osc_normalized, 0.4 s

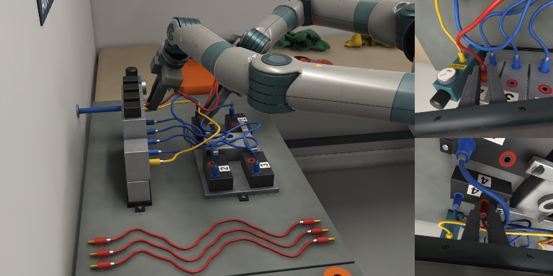R 626 -283 917, 56 18 -81, -31 95 -1, 13. L 765 -233 992, 37 -33 -87, -13 90 -40, 13. Base. Camera 628 1043 1583, -1 -88 -48, -100 1 0

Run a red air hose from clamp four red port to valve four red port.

[-0.003, 0.003, -0.065, -0.008, 0.028, -0.002, 1.00, 0.072, 0.011, -0.003, 0.005, -0.057, 0.034, 1.00, -0.002, 0.000, 0.000]
